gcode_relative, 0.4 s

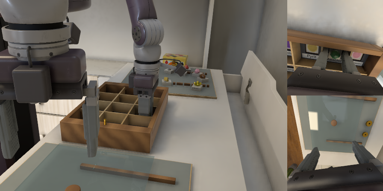R 341 -480 172, 0 0 -100, 96 27 0, 94. L 389 -93 42, 1 0 -100, 0 -100 0, 40. Base. Camera 519 -747 361, -19 91 -37, 98 22 2

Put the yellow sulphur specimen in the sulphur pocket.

T2 G91 G1 X-0.6 Y0.4 Z42.4
